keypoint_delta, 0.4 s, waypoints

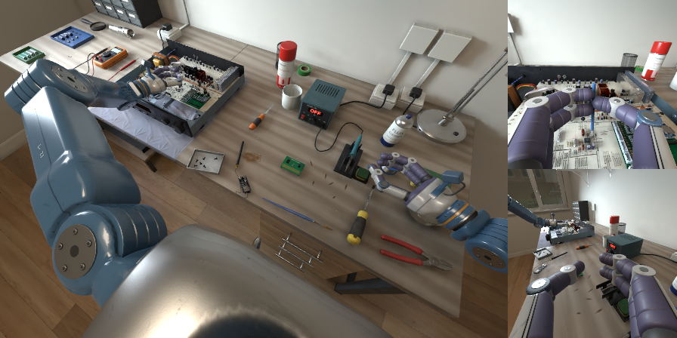R 298 427 266, -55 17 82, 83 1 56, 21, tips 0 -20 145, 12 18 147, -12 18 147. L -297 502 740, 61 17 77, 79 0 -62, 0, tips 0 9 130, 12 -7 131, -12 -6 131. Camera 607, -1 86 52, 100 1 0

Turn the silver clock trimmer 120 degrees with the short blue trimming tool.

R500500500495500498503500503t500500500i500500500m500500500 L491500510523502475526502479t500477479i500520485m500519485
